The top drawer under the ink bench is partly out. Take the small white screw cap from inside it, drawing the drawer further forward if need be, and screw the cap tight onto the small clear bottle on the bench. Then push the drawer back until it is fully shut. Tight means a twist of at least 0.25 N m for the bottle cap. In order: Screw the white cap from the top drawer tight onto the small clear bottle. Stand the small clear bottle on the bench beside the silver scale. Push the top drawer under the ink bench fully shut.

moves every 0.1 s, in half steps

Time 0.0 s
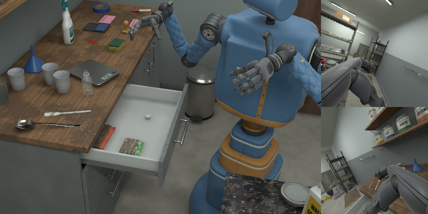C535 R489695671504545411403480486096t517487622i529606624m506607625r482607621e546749719 L566670536410543496507523597096t517513622i529394624m506393625r482393621e664698524

R502498501 L503498502
R503500499502498501500t500506502i499494501m500494500r501494500
R504504498503496502500t500511502i499489501m500488500r501488500
R503512495506492506500t500512501i499489501m500488500r501488500
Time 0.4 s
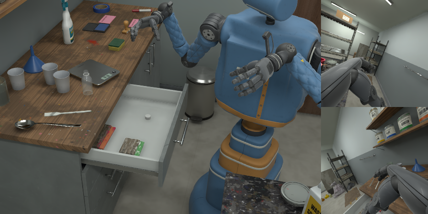C535 R489696670505547412404480483086t517495624i528597625m506599625r483598621e546749719 L566670536410544496507523597096t517513622i529394624m506393625r482393621e664698524

R503520490510486511500t500512500i499488500m500488500r501489500
R504532486517480515500t500510500i499488500m500488500r501488500
R504544481524474519500t500511500i499489500m500488500r501488500
R505552475527468521500t500512500i499490500m500488500r501488500
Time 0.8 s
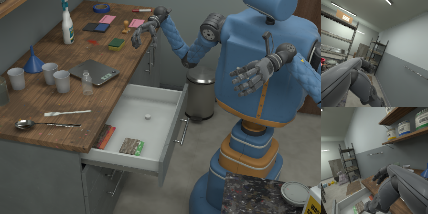C535 R490705667513560421411472464059t517508624i527583625m506584625r484584621e546749718 L566670536410544496507523597096t517513622i529394624m506393625r482393621e664698524

R506558474531464523500t500512500i500496500m500498500r500496500
R506560474533464524500t500499500m500499500r500499500
R505560471532464525500t500501500i500498500m500498500r500498500
R505560471532464525500t500511498i499492499m500494499
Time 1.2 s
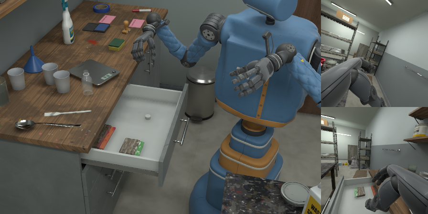C535 R491720661520580443431470434050t517514624i526579625m506580625r484580621e545748719 L566670536410544496507523597096t517513622i529394624m506393625r482393621e664698524

R507562472532462525500t502527494i499484497m500491498
R508562470532462525500t500502500i500499500m500499500
R508562470530464524500t500491501i501506501
R510562471530466524500
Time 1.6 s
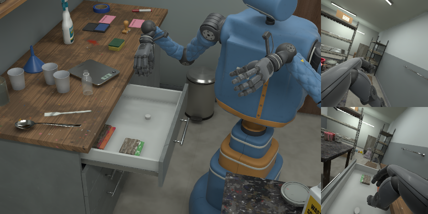C535 R492736655517594470459479411040t517520623i526576625m506577624r485578621e542746720 L566670536410544496507523597096t517513622i529394624m506393625r482393621e664698524

R509564473530466524500
R506566474527468521500i500501500e487496499
R505570475522474518500
R503574479517480515500
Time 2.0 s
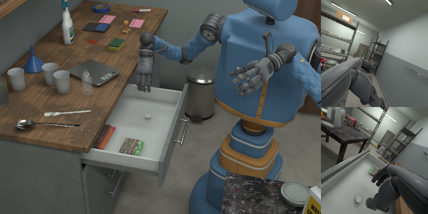C535 R493750651507599490481491402045t517516623i526578625m506578624r485578621e540745720 L566670536410544496507523597096t517513622i529394624m506393625r482393621e664698524

R501576482513484510500
R500574484509488508500
R499572486506492506500
R498562487504496505500
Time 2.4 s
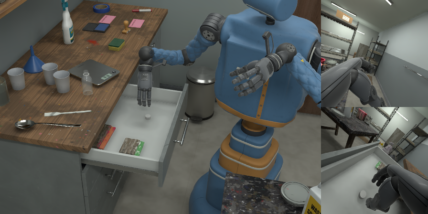C535 R492769647502600499491499400045t517516623i526578625m506578624r485578621e542747720 L566670536410544496507523597096t517513622i529394624m506393625r482393621e664698524

R499548490502498504500
R500532493501498503500
R501518498501498503500
R502506501
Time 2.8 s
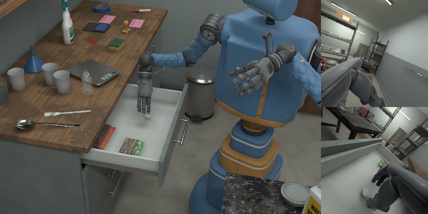C535 R491776645500600500493500400045t517516623i526578625m506578624r485578621e544748719 L566670536410544496507523597096t517513622i529394624m506393625r482393621e664698524

R502500501
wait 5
R504496500
R504494500
hold
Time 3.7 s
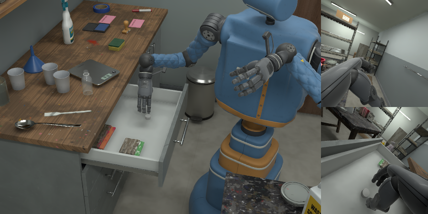C535 R492776645500600500493500400045t517516623i526578625m506578624r485578621e544748719 L566670536410544496507523597096t517513622i529394624m506393625r482393621e664698524

hold
R502498501t500501500i500499500r500499500
R503504499t500502500m500499500r500498500
R504512498t500507500i500496500m500498500
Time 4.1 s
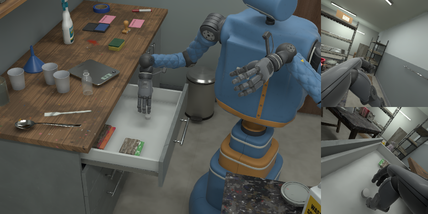C535 R492777645500600500493500400043t517517623i526577625m506577624r485577621e545748719 L566670536410544496507523597096t517513622i529394624m506393625r482393621e664698524

R504524493t500502500i500498500m500499500
R505534491t500499500i500499500m500499500e509512484
R504534493e511512485
R504532498500500500500e508508491
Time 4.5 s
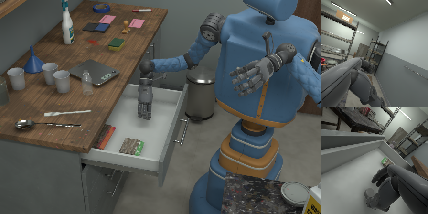C535 R492784643500600500493500400041t517518623i526575625m506576624r485576621e547750717 L566670536410544496507523597096t517513622i529394624m506393625r482393621e664698524

R504526500e506506494
R502520501t500502500i500497500m500498500r500497500
R502512501t500508500i499491500m500492500r501491500
R502506501t500511500i499488500m500488500r501488500
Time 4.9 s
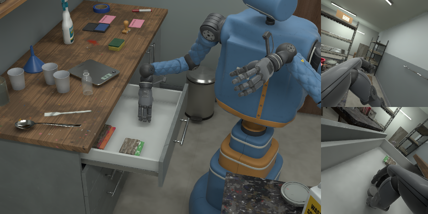C535 R492788643500600500493500400034t517521623i526572625m506571625r485571621e548751716 L567670536410543496507523597096t517513622i529394624m506393625r482393621e664698524

Rt500511500i499487500m500488500r501487500
Rt500510500i499493499m500490500r501494500
Rt499500500i499492499m500500499r500495500
Rt500504498i500495498m500499498r500496500
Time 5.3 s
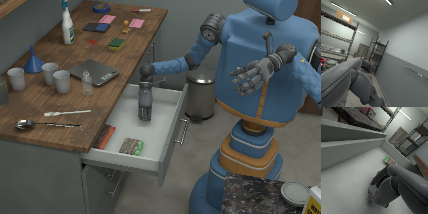C535 R492788643500600499493499400021t517527624i525565625m506565625r486561621e548751716 L567670536410543496507523597096t517513622i529394624m506393625r482393621e664698524

Rt501510497i499491498m500496498
Rt502518494i499489496m500494498
L502496501
Rt502516495i499488496m500494498
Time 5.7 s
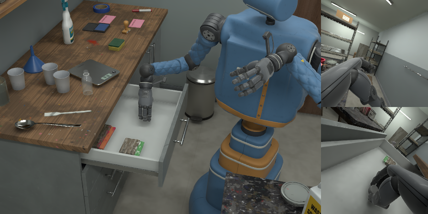C535 R492788643500600499493499400019t517529623i525565625m506565624r486558621e548751716 L567670536410544496507523597096t517513622i529394624m506393625r482393621e664698524

Rt502515496m500493498
hold
Ri499488497
R501496505e492486509 L502490504e489514507
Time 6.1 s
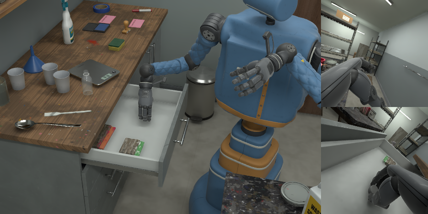C535 R492788643500600499493499400019t517529623i525564625m506564625r486558621e548751716 L567669536410544496507523597096t517513622i529394624m506393625r482393621e664698524

R502482504e486464520 L502476504e478520515
R501466503e482448522 L502462504e474512522
R502452501e481442521 L502454504e474502524
R503444502e479438520 L503446502e470494524
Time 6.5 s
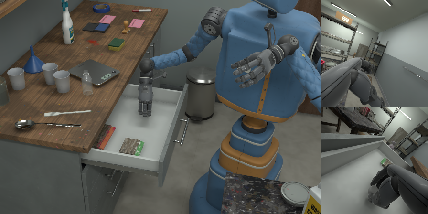C535 R493780643500600500493500400019t517528623i525564625m506564625r486558621e545741721 L567661537410544496507523597096t517513622i529394623m506393625r482393621e658699528

R502446501e481442517 L502448501499500502500e475488523
R502454501e486448513 L502456501e484484519
R503460499e489452510 L503460499e487484518
R502458501e489452507 L504460500e486482520
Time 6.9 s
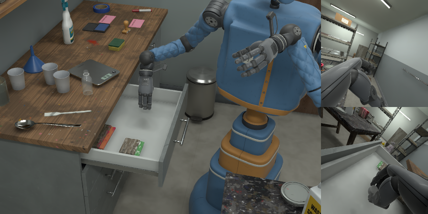C535 R493770643500600500493500400019t517528623i525564625m506564625r486558621e542729724 L567651537410543496507524597096t517513622i529394623m506393625r482393621e654696533

R502458501e492452507 L504458500e487480518
R502456501e489450507 L502458501e484478519
R502460501e489452507 L502460501e484480519
R502462501e490452506 L502462501e484482519
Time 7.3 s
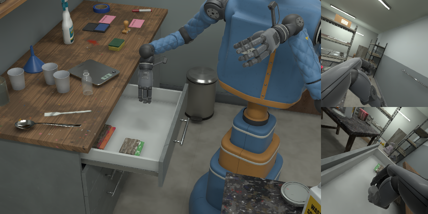C535 R492761643500600500493500400019t517528623i525564625m506564625r486558621e540718726 L566642537410543496507524597096t517513622i529394623m506393625r482393621e651691537

R503460499e489450507 L503462499e483482520
R503460499e488448509 L503462499e479484525
R502466501e489450507 L504466500e479490527
R502478501e490458506 L504480500e480498530
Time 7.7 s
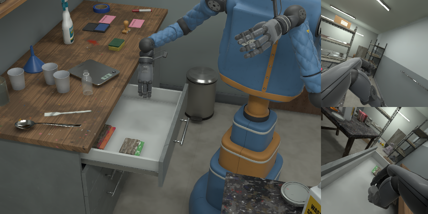C535 R492754643500600500493500400019t517528623i525564625m506564625r486558621e537707728 L566635537410543496507524597096t517513622i529394623m506393625r482393621e647688542

Re491474504 L503492499e483508525
L502498501500500500500e488506512
hold
hold
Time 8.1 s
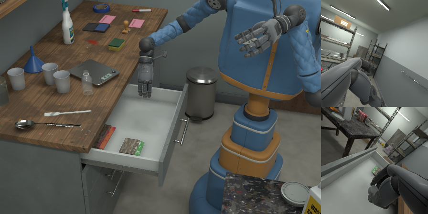C535 R492754643500600500493500400019t517528623i525564625m506564625r486558621e536703729 L566635536410543496507524597096t517513622i529394623m506393625r482393621e645689546

hold
R499490502
R495482501
R484466500
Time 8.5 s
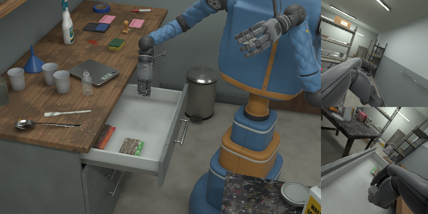C535 R491752643500600500493500400019t517528623i525564625m506564625r486558621e536703729 L566635537410543496507524597096t517513622i529394623m506393625r482393621e645689546

R471452502t503517496
R457440503
R443434502
R432432502
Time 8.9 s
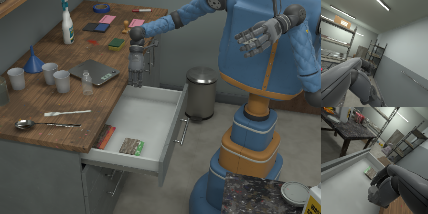C535 R482741644500600500493500400019t517528623i525564625m506564625r486558621e527698728 L566635537410543496507524597096t517513622i529394623m506393625r482393621e645689546

R422434503
R413436502
R410438503
R409440505
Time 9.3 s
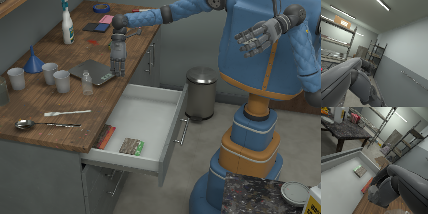C535 R460726644501600500493500400019t517528623i525564625m506564625r486558621e514689722 L566635536410543496507524597096t517513622i529394623m506393625r482393621e645689546

R410442503
R413448502
R415456503
R421472505
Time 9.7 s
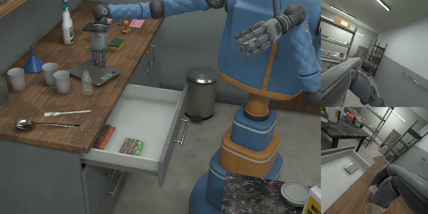C535 R440716645501600500493500400019t517528623i525564625m506564625r486558621e502679712 L566635536410543496507524597096t517513622i529394623m506393625r482393621e645689546

R426486503
R433498503
R441504502
R458510501
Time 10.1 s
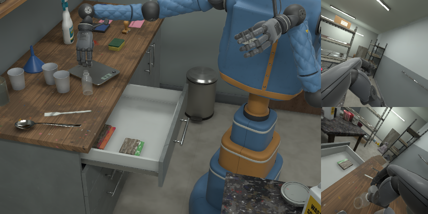C535 R425717646501600500493500400019t517528623i525564625m506564625r486558621e495675696 L566635536410543496507524597096t517513622i529394623m506393625r482393621e645689546

R475512499
R488510500
R497504501
hold
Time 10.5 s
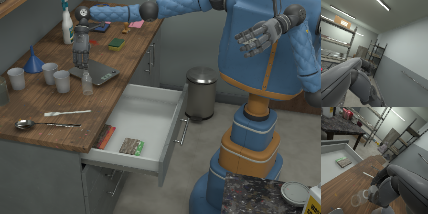C535 R422719646500600500493500400019t517528623i525564625m506564625r486558621e493672688 L566635536410543496507524597096t517513622i529394623m506393625r482393621e645689546

hold
hold
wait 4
R506496501
R508496502
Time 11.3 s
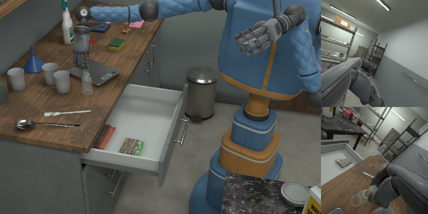C535 R422719646500600500493500400019t517528623i525564625m506564625r486558621e493672689 L566635536410543496507524597096t517513622i529394623m506393625r482393621e645689546

hold
hold
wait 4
R505502499
R505508496
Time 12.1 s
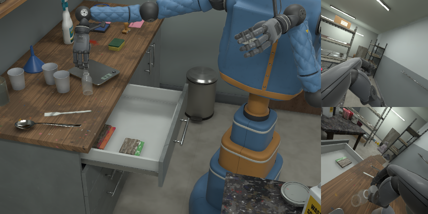C535 R422720645500600500493500400019t517528623i525564625m506564625r486558621e493673689 L566635537410543496507524597096t517513622i529394623m506393625r482393621e645689546

R504512498
R504508500
R504502500
hold
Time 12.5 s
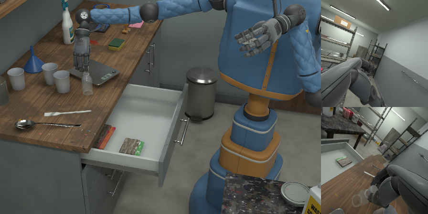C535 R422722645500600500493500400019t517528623i525564625m506564625r486558621e493674688 L566635536410543496507524597096t517513622i529394623m506393625r482393621e645689546

hold
R505496503
R505498503
R505498503501500503500
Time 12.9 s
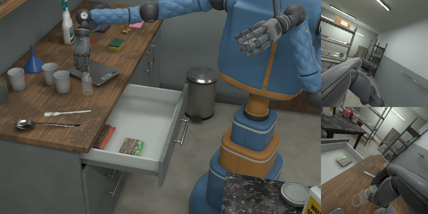C535 R422723645500600500493500400019t517528623i525564625m506564625r486558621e494674688 L566635536410543496507524597096t517513622i529394623m506393625r482393621e645689546

R503502502
R503506502500500500500
R504508500
R506508501
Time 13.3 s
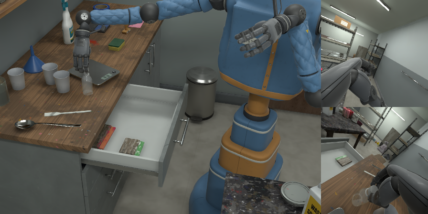C535 R422724645500600500493500400019t517528623i525564625m506564625r486558621e494674688 L566635536410543496507524597096t517513622i529394623m506393625r482393621e645689546

R504496500
R504494500
hold
hold
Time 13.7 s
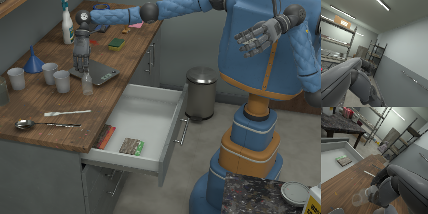C535 R422724645500600500493500400019t517528623i525564625m506564625r486558621e494674688 L566635536410543496507524597096t517513622i529394623m506393625r482393621e645689546

hold
hold
R505492503t502514496i499492498m500495498
R505488503
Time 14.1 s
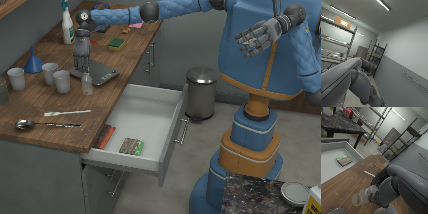C535 R422723645500600500493500400019t517528623i525564625m506564625r486558621e494674688 L566635536410543496507524597096t517513622i529394623m506393625r482393621e645689546

hold
Ri499491497
hold
hold
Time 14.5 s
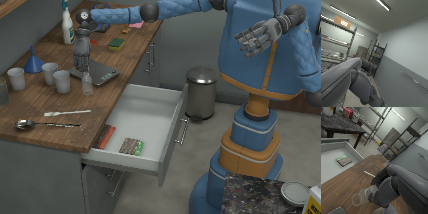C535 R422723645500600500493500400019t517528623i525564625m506564625r486558621e494674689 L566635536410543496507524597096t517513622i529394623m506393625r482393621e645689546

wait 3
R505496499
hold
R505500499
R504504500
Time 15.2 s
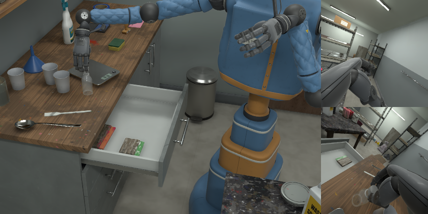C535 R422723645500600500493500400019t517528623i525564625m506564625r486558621e494674688 L566635536410543496507524597096t517513622i529394623m506393625r482393621e645689546

R506508501
R506506501
R504506500
R503506502
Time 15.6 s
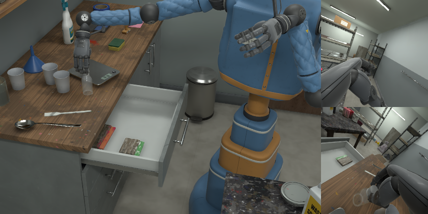C535 R422725645500600500493500400019t517528623i525564625m506564625r486558621e494675688 L566635537410543496507524597096t517513622i529394623m506393625r482393621e645689546

R504508500
R504508500
R504496500t502517495i499490498m500494498
hold
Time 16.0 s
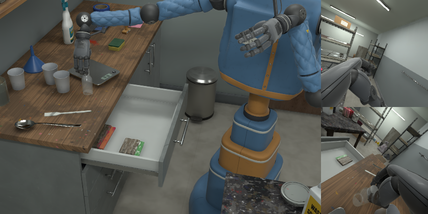C535 R422726645500600500493500400019t517528623i525564625m506564624r486558621e494675687 L566635537410543496507524597096t517513622i529394623m506393625r482393621e645689546

hold
Ri499490497
hold
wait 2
R506502501
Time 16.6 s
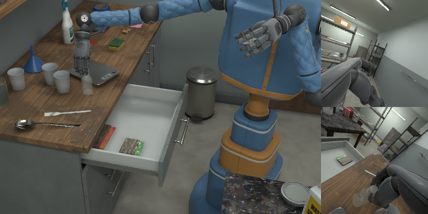C535 R422726645500600500493500400019t517528623i525564625m506564624r486558621e494675687 L566635537410543496507524597096t517513622i529394623m506393625r482393621e645689546

R506506501500502500500
R504508500500512500500
R503506502500524500500
R503506502502542501500
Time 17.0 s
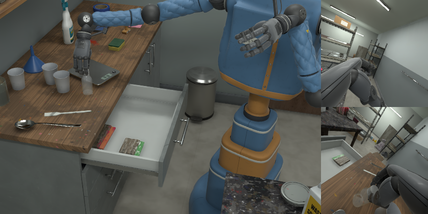C535 R422726645499600500486500401019t517528623i525564625m506564624r486558621e495677691 L566635536410543496507524597096t517513622i529394623m506393625r482393621e645689546

R503508502500558500500
R503508502500570500500
R503506502500578500500
R504506500500580500500
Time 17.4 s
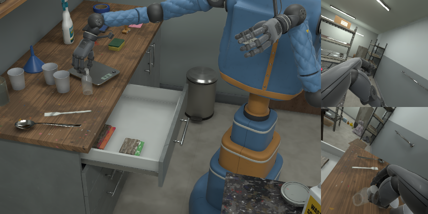C535 R422726645499600501444500417019t517528623i525564625m506564624r486558621e500681706 L566635537410543496507524597096t517513622i529394623m506393625r482393621e645689546

R504508500498582499500
R504508500498582499500
R503508502500582500500
R503508502500584500500
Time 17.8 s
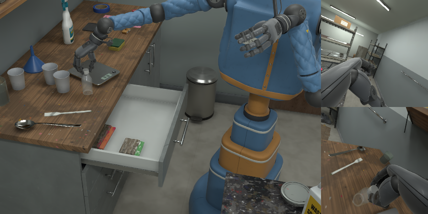C535 R422726645500600500404500473019t517528623i525564625m506564624r486558621e502683707 L566635537410543496507524597096t517513622i529394623m506393625r482393621e645689546

R505508503500584500500
R505508503500582500500
R505510503501582498500
R505510503501584498500
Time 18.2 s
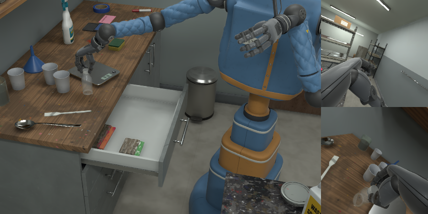C535 R422727646499600499406500534019t517528623i525564625m506564624r486558621e501689694 L566635536410543496507524597096t517513622i529394623m506393625r482393621e645689546

R505510503501584498500
R505510503501582498500
R508508502503580499500
R508508502503574499500
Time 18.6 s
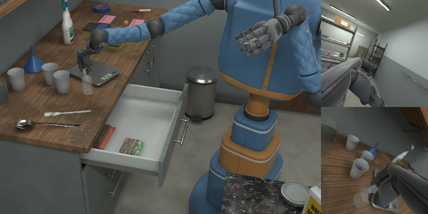C535 R422727646499600499444500583019t517528623i525564625m506564624r486558621e499687673 L566635536410543496507524597096t517513622i529394623m506393625r482393621e645689546

R506510501501566498500
R506508501501550498500
R508508502501532498500
R508508502500516500500
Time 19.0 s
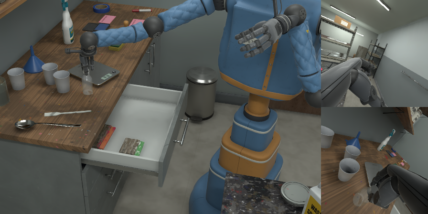C535 R422727646499600500477500597019t517528623i525564625m506564624r486558621e497678659 L566635536410543496507524597096t517513622i529394623m506393625r482393621e645689546

hold
hold
hold
R506502501t503521493i499489496m500493498 L498504503t500497501i500503501m500503500r500503500e508502498
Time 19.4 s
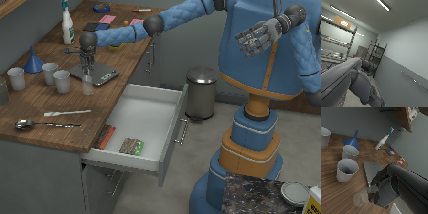C535 R422727646499600500481500598019t517528623i525564625m506564624r486558621e497677658 L566635536410543496507524597096t517513622i529394624m506393625r482393621e645689546

R509496501499498497500t504526490i499485495m500492497 L494512506502502501500t500492502i499508501m500509500r501509500e516504496
R511484497500488496500t504527490m500491497 L487524514504506505500t500489501i499511501m500512500r501512500e524514498
R516470493499474497500i499484495 L480538518506510506500t500489501i499512500m500512500r501512500
R524464486500462500500m500490496 L475550523506512506500t500491500m500506500r501506500
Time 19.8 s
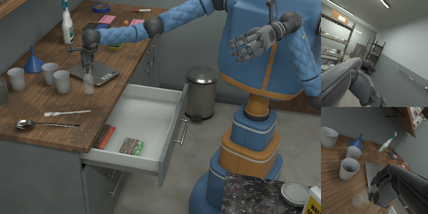C535 R423724645501600500471500596018t517530623i525565625m506565625r486558621e498681662 L563640539409541501511521597080t517502624i528406625m506405625r483405621e648692546

R534470481500454500500 L473556526508512507500t500493501i500504501r501506500
R545478471498444499500 L468564527509514508500t500499500i500502500m500502500r500502500
R556484459498434499500 L461574531510516511500t500499500i500501500m500501500r500504500e522554541
R567490453500430500500 L458580533510518511500t500489500i500507500m500504500e527552541
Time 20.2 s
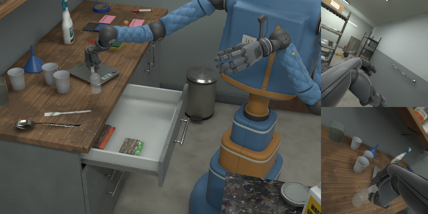C535 R434719637501600500429500570018t517530623i525565625m506565625r486558621e501691676 L553657547407534515522515596071t517497624i527411625m506408625r484411621e652704555

R571494449500428500500e513522556 L458582533510518511500t500499500i500502500m500504500e529540533
R572494447498426499500 L455584534511518509500t500495500i500504500m500503500e530528524
R572496447498426499500 L454586536511518509500t500504499i500498499e521528528
R572496447498426499500 L454584536512518512500i500498500e512530535
